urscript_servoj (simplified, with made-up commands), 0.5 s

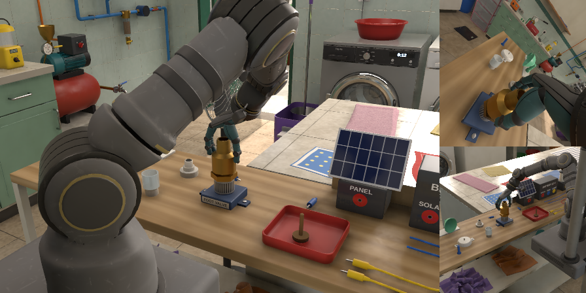R joints 39 49 52 92 -1 46 -80, 514 96 113, 0 0 -100, 19 98 0, 62, tips 13 2 104, 18 76 105, 3 76 106. Torso joints 574. Base. Camera -226 -348 494, 79 48 -39, 51 -86 -2
servoj([0.6789, 0.8605, 0.9102, 1.6031, -0.0126, 0.7966, -1.3928])
rq_move(60)
set_thumb([0.013, 0.002, 0.104])
set_index([0.018, 0.076, 0.105])
set_middle([0.003, 0.076, 0.106])
set_torso([0.574])
set_base([0.000, 0.000, 0.0000])

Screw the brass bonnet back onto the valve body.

servoj([0.2498, 1.2535, 0.9155, 0.7968, -0.3643, 1.7782, -2.2195])
set_base([0.000, 0.000, 0.0002])
